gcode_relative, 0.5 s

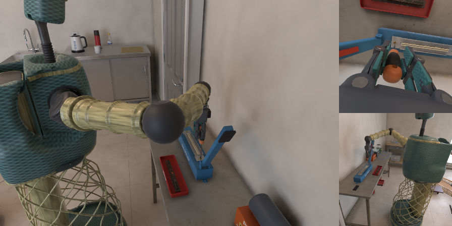R 619 -381 245, 1 0 -100, 43 90 1, 31. Base. Camera 15 -1159 884, 43 77 -47, 87 -49 0

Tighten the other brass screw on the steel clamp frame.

G91 G1 X4.2 Y5.9 Z0.1 A0.4 B-0.2 C-25.7 S0.0
